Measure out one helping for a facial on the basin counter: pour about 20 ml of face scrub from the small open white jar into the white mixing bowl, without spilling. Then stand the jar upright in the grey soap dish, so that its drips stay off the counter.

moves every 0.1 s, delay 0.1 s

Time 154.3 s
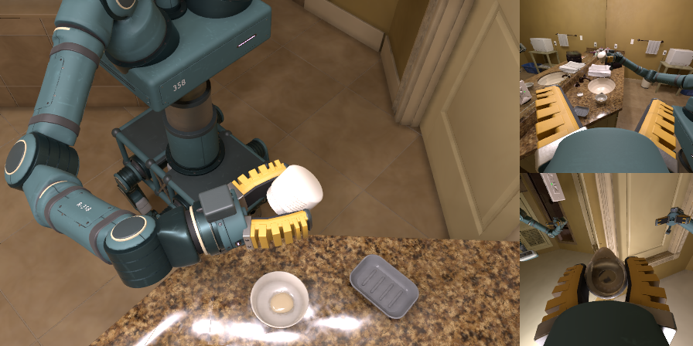C555 R508638326594485530469500595049e407676367 L574610435445507417417511555087e540569519

R501561502e507525515
R501424502e490465481
R499339501e484420459
R498330502e494406460
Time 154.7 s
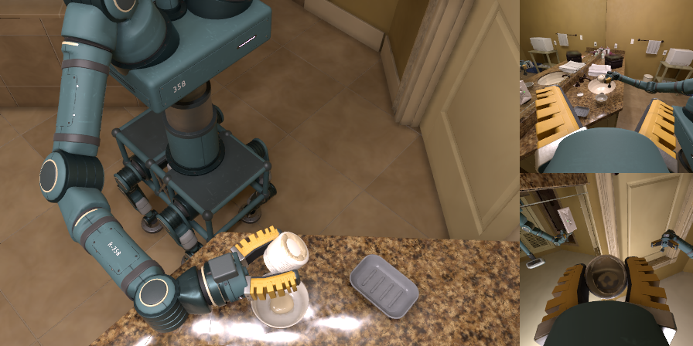C555 R508664325594483530469500595049e409689374 L574610434445507417418511556087e539568519

R501414502
R502546500
R499643496
R498675496e514589542
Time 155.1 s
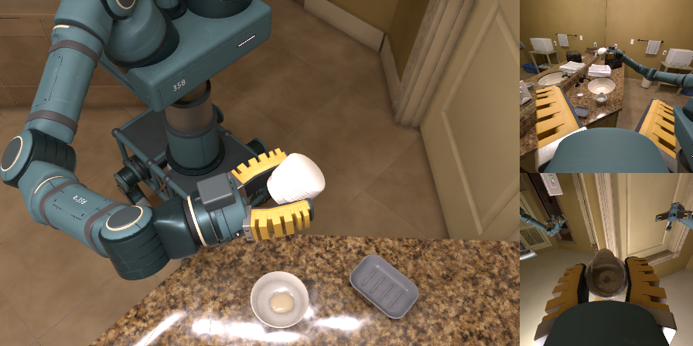C555 R508631327594485531469501595049e407671366 L574610435445507417417511555087e540568519

R500612501
R502482504
R501365500
R499329501e491409458
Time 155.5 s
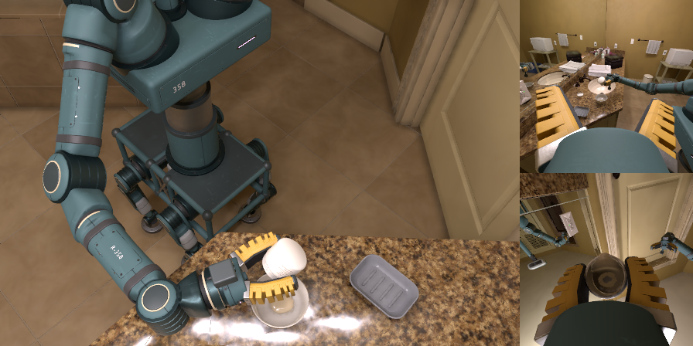C555 R508670325594482530469499595049e409692375 L574610434445507417417510556087e539569519

R499374502e500429473
R501493501e500499500
R500607498e501564524
R499668496e509591540
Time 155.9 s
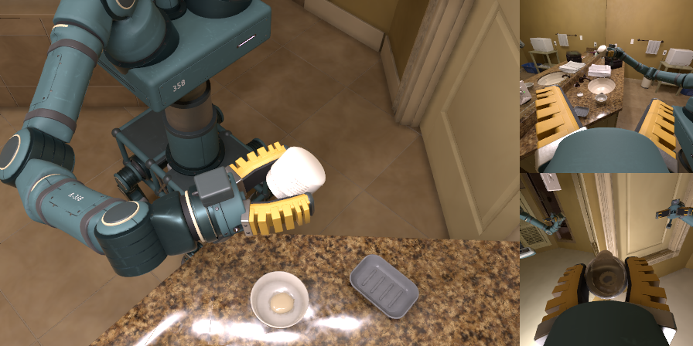C555 R508626327594486531469501595049e407668365 L574610435445507417418511556087e540568519

R500657499e517571537
R502537502e504515509
R501405501e489457476
R499331501e485415457
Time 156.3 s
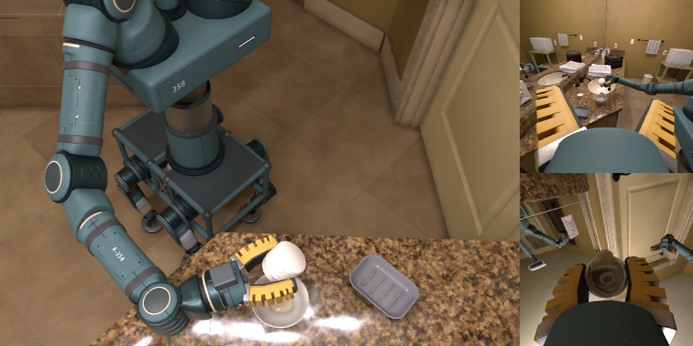C555 R508677325594482530469499595049e410695377 L574610434445507417417510556087e539569519

R499339502e496410464
R501440501
R501569500
R498655496
